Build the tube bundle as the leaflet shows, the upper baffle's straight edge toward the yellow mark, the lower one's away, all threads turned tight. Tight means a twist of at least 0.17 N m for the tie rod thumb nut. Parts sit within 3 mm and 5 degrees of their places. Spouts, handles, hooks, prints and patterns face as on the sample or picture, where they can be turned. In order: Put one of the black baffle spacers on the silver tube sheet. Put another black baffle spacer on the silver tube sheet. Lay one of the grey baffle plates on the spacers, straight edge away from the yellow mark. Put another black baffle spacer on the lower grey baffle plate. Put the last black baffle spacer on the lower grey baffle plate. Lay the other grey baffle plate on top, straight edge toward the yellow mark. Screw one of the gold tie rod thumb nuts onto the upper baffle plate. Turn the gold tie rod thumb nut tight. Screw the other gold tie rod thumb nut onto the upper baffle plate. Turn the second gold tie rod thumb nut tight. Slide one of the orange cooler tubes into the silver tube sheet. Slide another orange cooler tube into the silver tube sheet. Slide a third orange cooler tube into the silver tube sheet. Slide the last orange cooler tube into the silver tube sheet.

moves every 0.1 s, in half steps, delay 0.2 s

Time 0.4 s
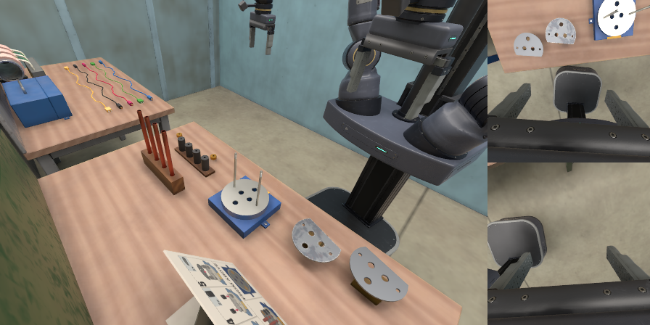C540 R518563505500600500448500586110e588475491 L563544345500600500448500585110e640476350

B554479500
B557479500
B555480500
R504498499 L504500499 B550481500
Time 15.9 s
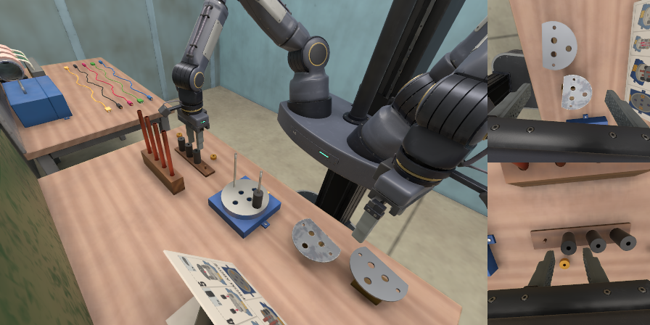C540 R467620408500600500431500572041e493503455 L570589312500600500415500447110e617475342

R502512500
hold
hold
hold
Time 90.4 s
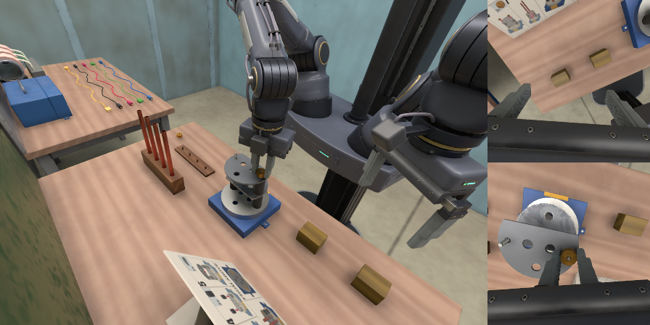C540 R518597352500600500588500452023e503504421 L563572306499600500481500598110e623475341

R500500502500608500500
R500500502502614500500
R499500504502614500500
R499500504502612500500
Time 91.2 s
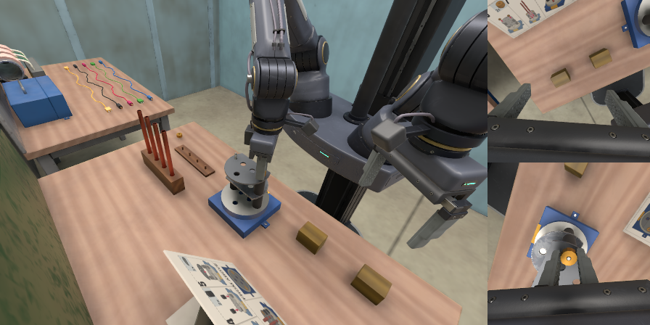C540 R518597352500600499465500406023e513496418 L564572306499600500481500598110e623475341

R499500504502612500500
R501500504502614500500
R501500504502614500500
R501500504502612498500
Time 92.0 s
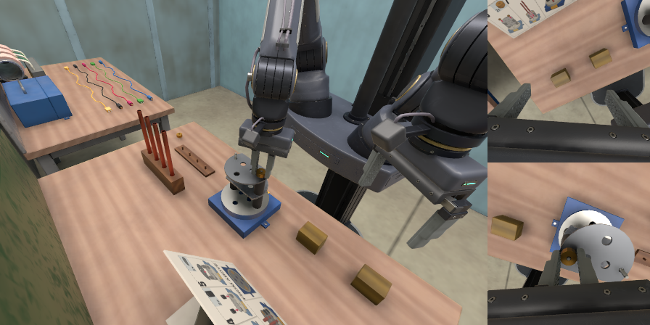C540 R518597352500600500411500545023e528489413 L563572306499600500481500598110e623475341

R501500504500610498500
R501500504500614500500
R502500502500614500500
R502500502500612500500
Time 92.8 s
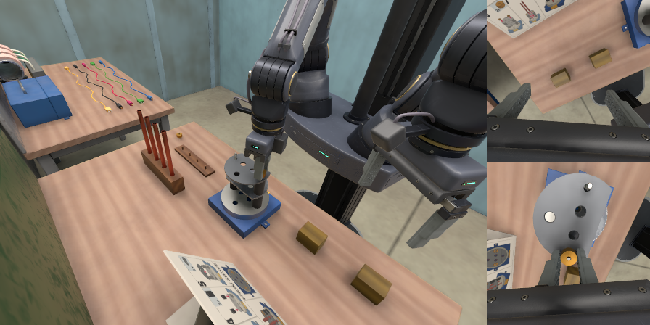C540 R518597352500600500555500583023e546488406 L563572306499600500481500598110e623475341

R502500502500612500500
R502500502500614500500
R502500502500614500500
R502500502500610500500
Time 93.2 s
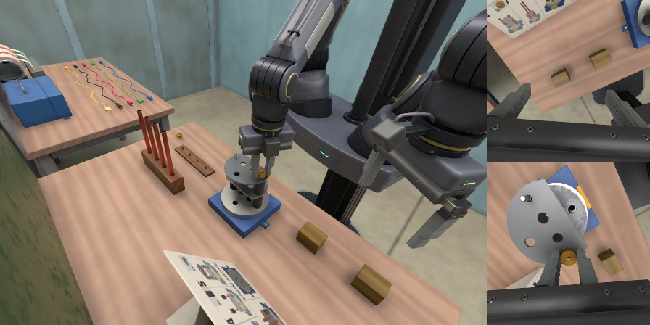C540 R518597352500600500599500516023e555490402 L563572306499600500481500598110e623475341

R502500502500572500500
R502498502500530500500
hold
hold
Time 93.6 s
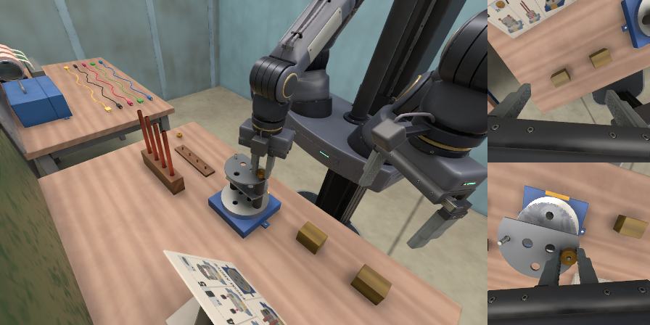C540 R518597352500600500588500453023e563493398 L563572306499600500481500598110e623475341

R502498502500500500510
hold
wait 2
R500500502
hold
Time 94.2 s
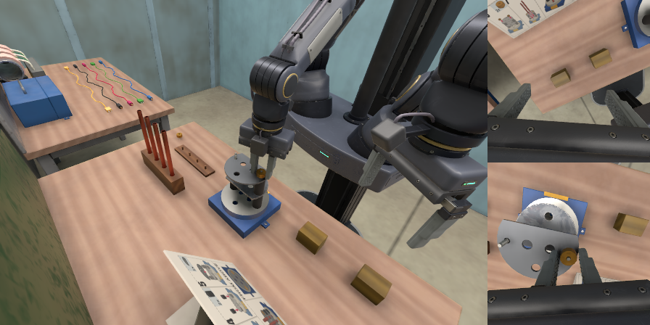C540 R518597352500600500588500452033e563493398 L563572306499600500481500598110e623475341

R500500502500496500500
R500498502500462500500
R500498502500418500500
R499498504500394500500
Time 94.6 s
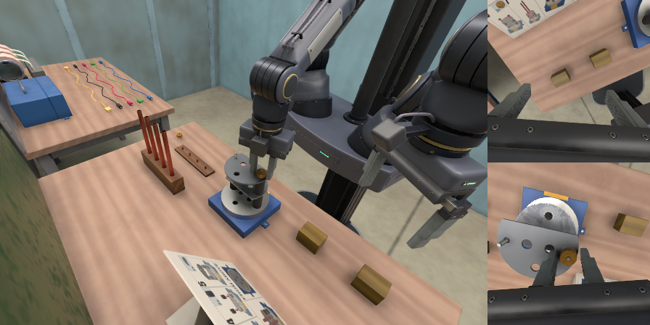C540 R518597352500600500588500453033e563493398 L563572306499600500481500598110e623475341

R501498504498388500500
R502498502498388500500
R502498502500386500500
R502498502500388500500
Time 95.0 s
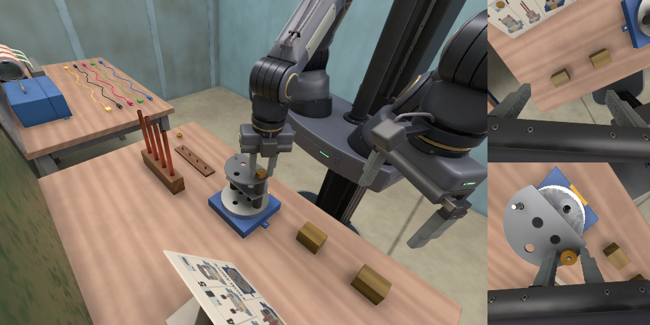C540 R518597352500600500598500521033e555490402 L563572306499600500481500598110e623475341

R500498502500388500500
R500500502500386500500
R500500502500386500500
R501498504500388500500
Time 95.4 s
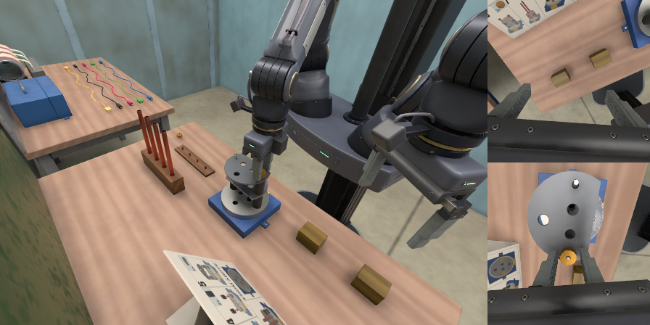C540 R518597352500600500550500587033e546488406 L563572306499600500481500598110e623475341

R501498504500390498500
R502498502500388498500
R500498502500388500500
R500498502498388500500
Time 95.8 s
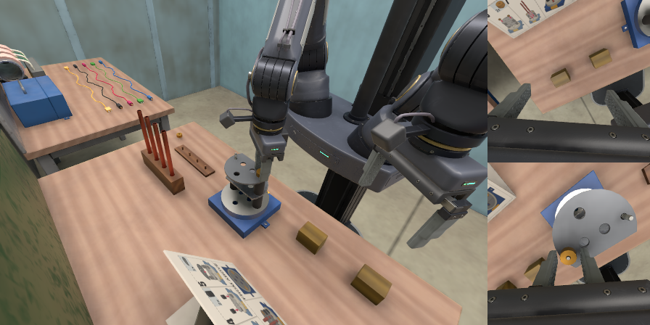C540 R518597352500600500468500595033e537488409 L563572306499600500481500598110e623475341

R502500502498390500500
R502500502500386500500
R502500502500386500500
R500498502500390500500
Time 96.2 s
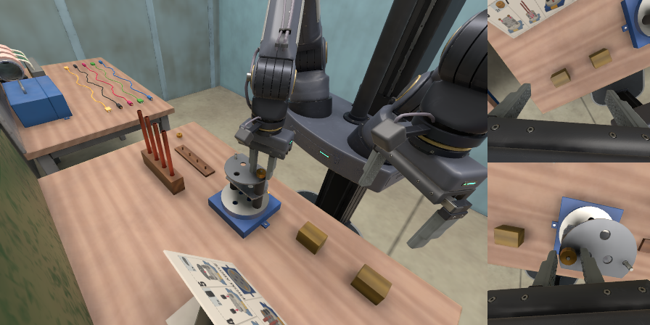C540 R518597352500600500409500540033e528489413 L563572306499600500481500598110e623475341

R499498504500388500500
R501500504500388500500
R502500502500390500500
R502498502500388500500
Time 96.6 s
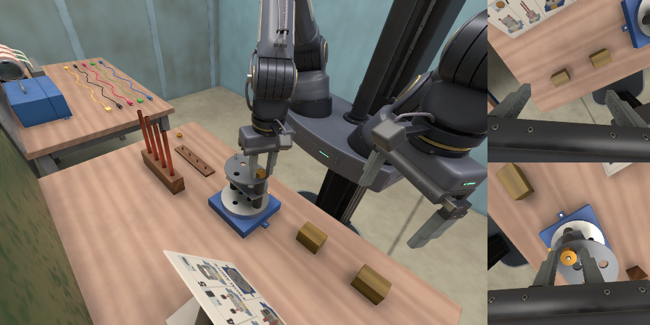C540 R518597352500600500409500458033e520492415 L563572306499600500481500598110e623475341

R500498502500388500500
R502500502500386500500
R502500502500388500500
R502498502500388498500
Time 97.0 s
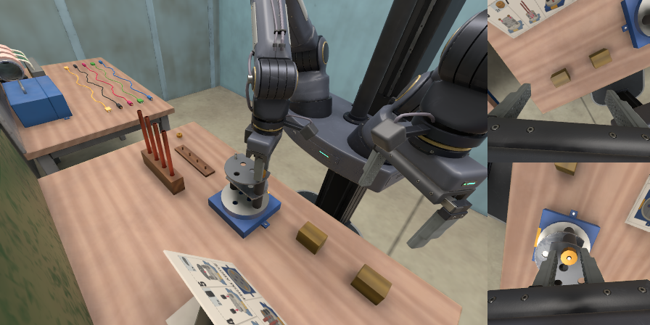C540 R518597352500600500470500405033e513496418 L563572306499600500481500598110e623475341

R499498504500388498500
R500500502498386500500
R502500502498392500500
R502498502500426500500
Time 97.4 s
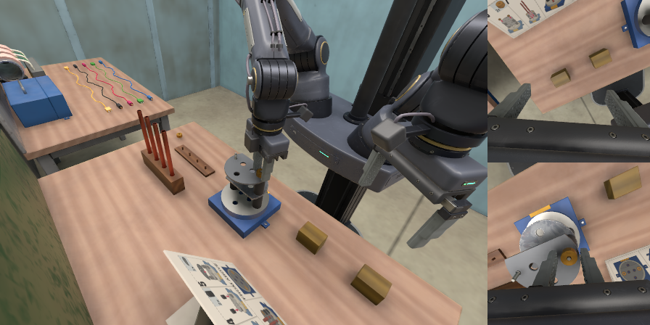C540 R518597352500600500559500420033e505502420 L563572306499600500481500598110e623475341

R502498502500472500500
R500498502500494500500
hold
hold
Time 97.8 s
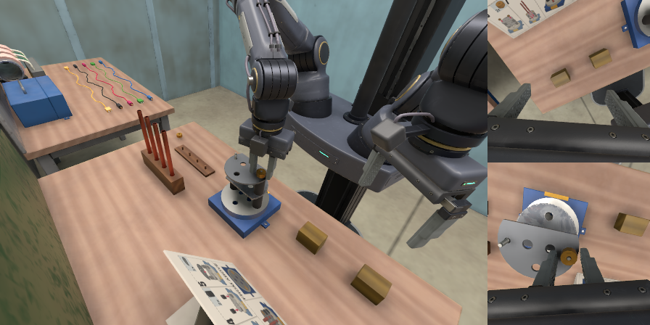C540 R518597352500600500588500453033e502504421 L563572306499600500481500598110e623475341

R502500502500502500467
hold
hold
hold
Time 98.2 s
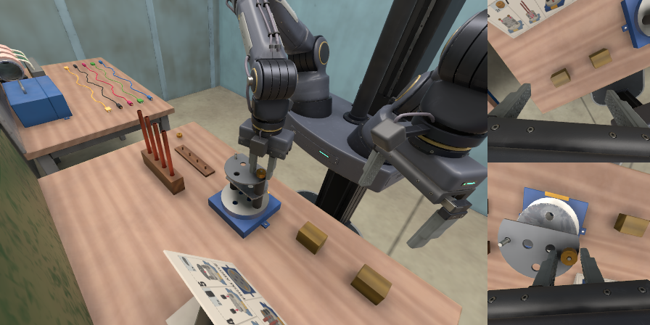C540 R518597352500600500588500453033e502504421 L563572306499600500481500598110e623475341

hold
hold
hold
hold
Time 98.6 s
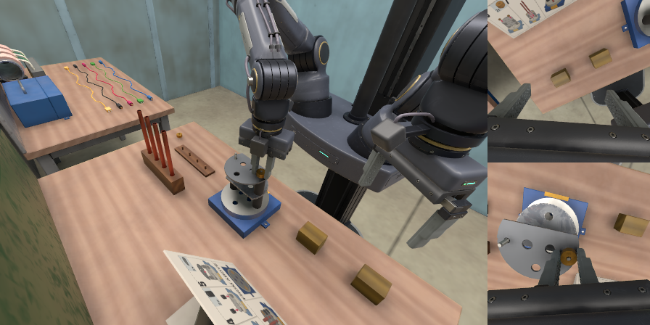C540 R518597352500600500588500452023e502504421 L563572306499600500481500598110e623475341

R500498502500502500500
R500498502500538500500
R500498502500582500500
R499498504500606500500
R499498504500610502500
R499498504500612502500
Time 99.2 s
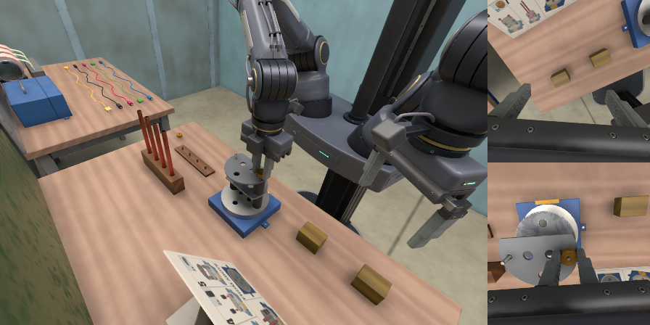C540 R518597352500600500555500416023e506501420 L564572306499600500481500598110e623475341

R499498504500614502500
R499498504500614502500
R499498504500614500500
R499498504502610500500
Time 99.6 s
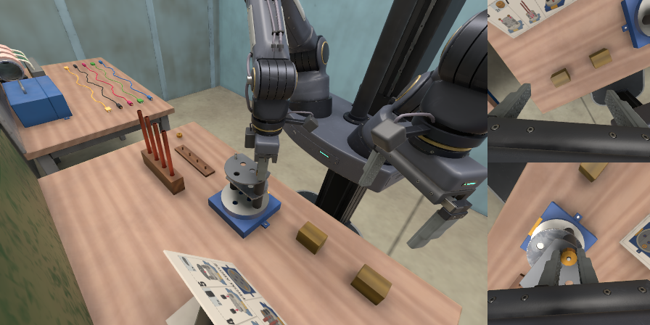C540 R518597352501600500484500401023e511497418 L563572306499600500481500598110e623475341

R499498504502612500500
R499498504502614500500
R501498504502612500500
R501498504502612500500
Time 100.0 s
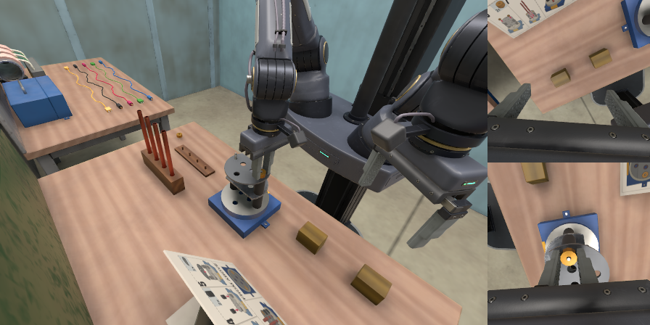C540 R518597352500600499411500455023e520492416 L564572306499600500481500598110e623475341

R501498504502614500500
R501498504502610500500
R501498504502612500500
R501498504502614498500
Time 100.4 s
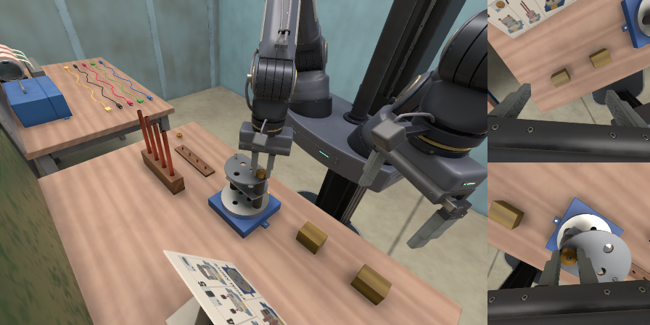C540 R518597352500600499403500525023e526490413 L563572306499600500481500598110e623475341

R502498502500480500500
R500498500498432502500
hold
hold
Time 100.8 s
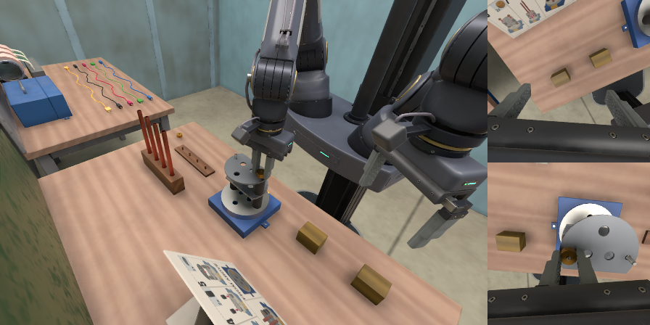C540 R518597352500600500412500548022e530489412 L564572306499600500481500598110e623475341

hold
R500498500498536502500
R500498500498566502500
R500498500500550500500
R500498502500520500500
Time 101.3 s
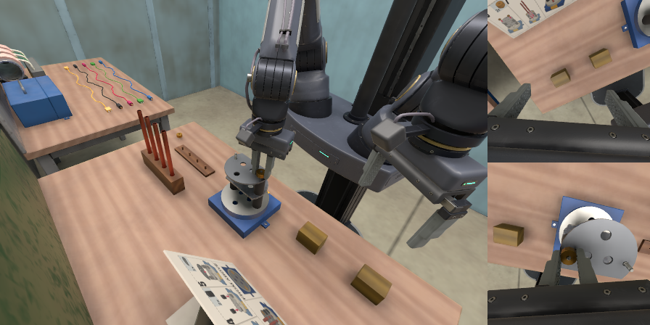C540 R518597352500600500416500554022e530489412 L563572306499600500481500598110e623475341

hold
hold
R500498502498504502520
hold
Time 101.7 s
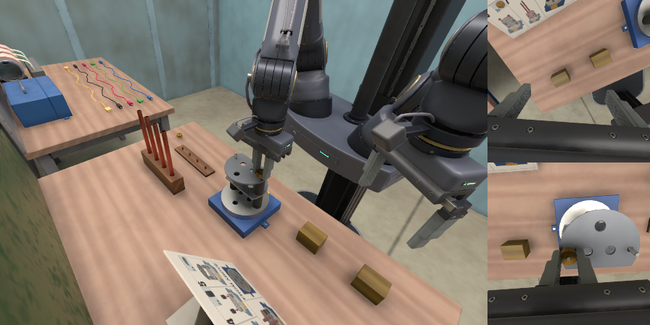C540 R518597352500600500429500571022e532489411 L563572306499600500481500598110e623475341

R500498502500502500500
hold
hold
hold
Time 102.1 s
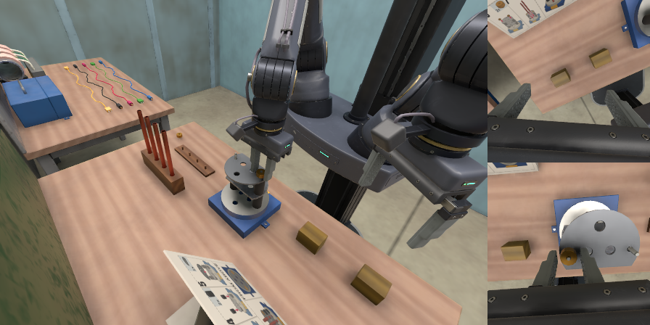C540 R518597352500600500430500571041e532489411 L563572306499600500481500598110e623475341

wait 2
R494474509
R485450521500498500500
R465454550500488500500
R446474574500476500500
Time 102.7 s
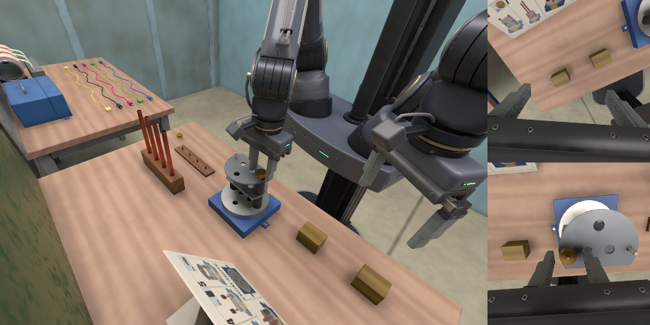C540 R518595352500600500430500572042e532488412 L563572306499600500481500598110e623475341

R435488586500472500500
R432496590500470500500
R434500590500470500500
R434500588500470500500
